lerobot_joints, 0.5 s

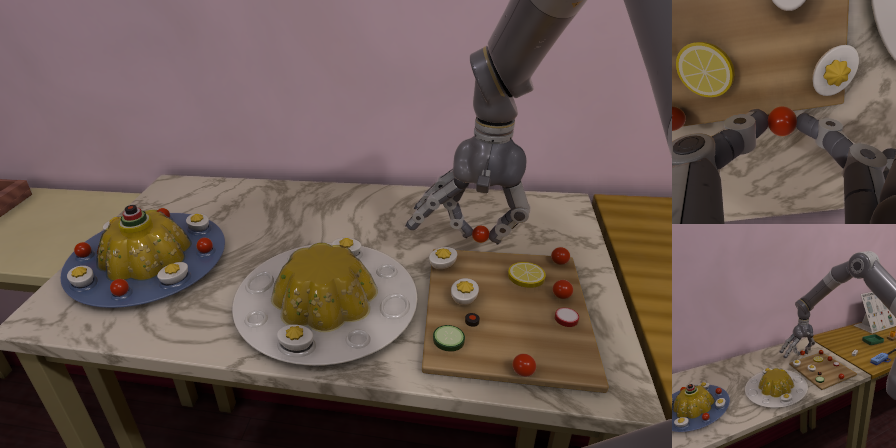R joints 15 45 1 88 -13 54 -81, 664 -145 73, 3 3 -100, 62 78 4, 27, tips 0 -28 176, 30 115 165, 0 22 178, -30 116 164. Torso joints 814. Base. Camera -33 277 592, 82 -19 -53, -27 -96 -7
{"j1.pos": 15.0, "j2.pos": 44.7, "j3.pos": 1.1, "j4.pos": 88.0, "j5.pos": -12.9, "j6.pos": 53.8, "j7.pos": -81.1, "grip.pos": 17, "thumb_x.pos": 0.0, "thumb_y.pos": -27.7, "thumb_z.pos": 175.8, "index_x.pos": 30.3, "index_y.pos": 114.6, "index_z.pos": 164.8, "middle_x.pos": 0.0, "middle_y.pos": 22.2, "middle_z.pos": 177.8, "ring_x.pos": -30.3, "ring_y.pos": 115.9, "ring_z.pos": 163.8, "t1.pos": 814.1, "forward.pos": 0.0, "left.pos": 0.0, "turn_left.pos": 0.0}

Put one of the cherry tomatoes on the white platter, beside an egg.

{"j1.pos": 7.1, "j2.pos": 45.2, "j3.pos": 3.8, "j4.pos": 82.0, "j5.pos": -17.7, "j6.pos": 60.8, "j7.pos": -82.5, "grip.pos": 8, "thumb_x.pos": 0.0, "thumb_y.pos": -24.3, "thumb_z.pos": 175.1, "index_x.pos": 30.3, "index_y.pos": 111.3, "index_z.pos": 167.6, "middle_x.pos": 0.0, "middle_y.pos": 17.0, "middle_z.pos": 176.3, "ring_x.pos": -30.3, "ring_y.pos": 111.2, "ring_z.pos": 167.2, "t1.pos": 814.1, "forward.pos": 0.0, "left.pos": 0.0, "turn_left.pos": 0.0}
